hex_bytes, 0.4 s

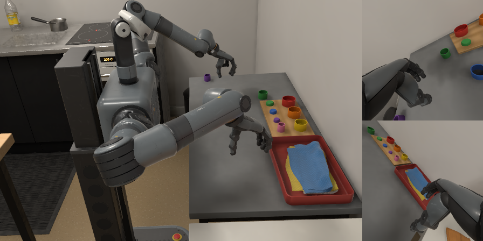R 163 650 907, -1 100 0, 95 1 32, 79, tips 16 -1 124, 28 95 125, 6 95 124, -17 95 121. L 175 719 1640, 0 100 0, -92 0 -39, 47, tips 17 -15 124, 26 -78 125, 6 -79 125, -13 -40 67. Base. Camera 829, -3 51 86, 100 7 0

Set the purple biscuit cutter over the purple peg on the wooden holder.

8008008008008008002C08008008008008008008008008008008008004828238377EB80575B821800800800800800800800800800800800800800800800
